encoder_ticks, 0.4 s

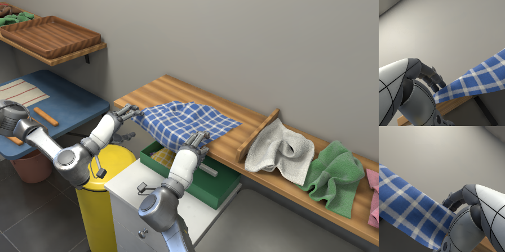R joints 46 57 -72 104 -61 -61 125, 702 -176 1050, 94 16 -32, 31 6 95, 78, tips 11 4 134, 26 98 135, 6 97 135, -11 43 70. L joints 50 35 -79 110 -52 -89 99, 641 49 1052, 94 2 -34, -34 -1 -94, 65, tips 12 -10 134, 26 -92 135, 7 -92 135, -11 -43 71. Torso joints 724. Base. Camera 162 -572 1637, 62 51 -60, 67 -74 7
2571,2695,1224,3231,1355,1357,3470,78,11,4,134,26,98,135,6,97,135,-11,43,70,2618,2448,1149,3301,1451,1032,3170,65,12,-10,134,26,-92,135,7,-92,135,-11,-43,71,724,0,0,2048

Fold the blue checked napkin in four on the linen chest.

2570,2693,1226,3223,1342,1361,3482,88,10,-2,133,26,104,135,7,104,135,-11,45,75,2618,2448,1149,3300,1452,1033,3171,65,12,-10,134,26,-92,135,7,-92,135,-11,-43,72,724,0,0,2048
